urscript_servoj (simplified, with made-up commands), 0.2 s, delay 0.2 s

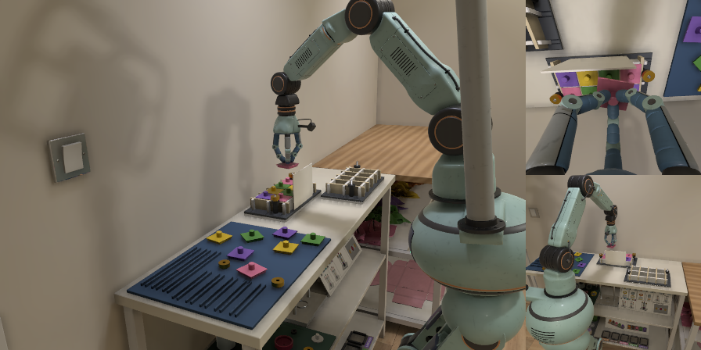R joints 14 29 92 3 52 -73, 508 -126 180, 0 1 -100, 54 84 0, 10, tips 0 -13 146, 11 6 146, -12 6 146. Torso joints 286. Base. Camera -110 1157 537, 47 -84 -28, -88 -48 -4
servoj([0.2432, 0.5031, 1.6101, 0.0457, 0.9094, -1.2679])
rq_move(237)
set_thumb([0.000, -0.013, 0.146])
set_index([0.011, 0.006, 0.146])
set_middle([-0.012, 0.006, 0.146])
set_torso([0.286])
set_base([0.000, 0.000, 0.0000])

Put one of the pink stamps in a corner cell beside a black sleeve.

servoj([0.4333, 0.5066, 1.5955, 0.0574, 0.9240, -1.4966])
rq_move(255)
set_thumb([0.000, -0.003, 0.141])
set_index([0.000, -0.002, 0.139])
set_middle([0.000, 0.000, 0.139])
set_base([0.000, 0.000, -0.0001])
